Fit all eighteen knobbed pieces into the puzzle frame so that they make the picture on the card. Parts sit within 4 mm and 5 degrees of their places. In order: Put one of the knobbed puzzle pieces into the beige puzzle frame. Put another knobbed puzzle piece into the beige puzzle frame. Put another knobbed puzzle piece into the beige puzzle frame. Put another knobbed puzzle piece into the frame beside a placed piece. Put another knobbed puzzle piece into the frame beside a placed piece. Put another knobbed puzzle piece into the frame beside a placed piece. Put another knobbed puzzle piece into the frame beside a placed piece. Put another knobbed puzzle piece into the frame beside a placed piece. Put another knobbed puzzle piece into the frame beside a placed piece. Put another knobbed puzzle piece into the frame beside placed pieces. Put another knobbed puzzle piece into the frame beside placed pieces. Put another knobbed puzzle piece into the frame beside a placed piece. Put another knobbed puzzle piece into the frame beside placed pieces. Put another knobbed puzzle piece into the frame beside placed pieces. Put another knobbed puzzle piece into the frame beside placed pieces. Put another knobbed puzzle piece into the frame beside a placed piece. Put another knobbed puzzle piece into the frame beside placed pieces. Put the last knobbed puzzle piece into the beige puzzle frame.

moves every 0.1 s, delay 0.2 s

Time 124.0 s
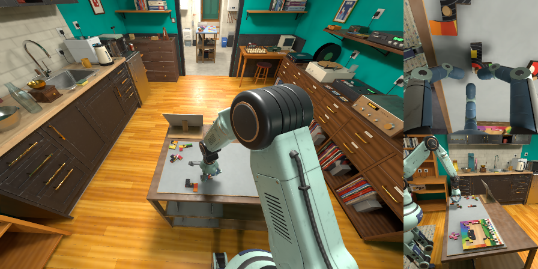C545 R505670337501600500554500584025t500479632i518510632m483510632e527534295

R464509486500505501500
R475511490499503501500
R486511495499502501500
R495507498
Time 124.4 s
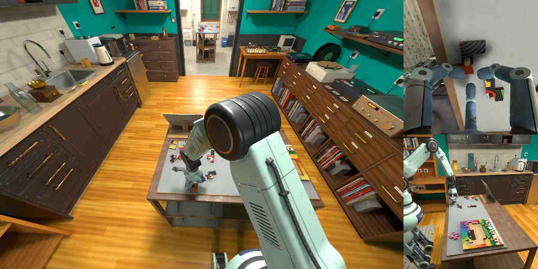C545 R488674331500600500561500580025t500479632i518510632m483510632e516537294

hold
hold
hold
R500507501501500500500t500505500i497498500m504498500
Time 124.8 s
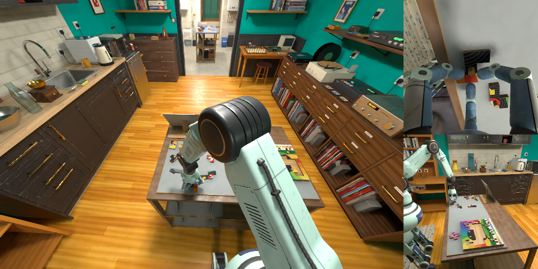C545 R487676330500600499561501579025t500479632i518510632m483510632e515539294

R500514501
R500514501i497498500m504498500
R500509501t500504500i496498500m504498500
R500504500t500504500m504498500
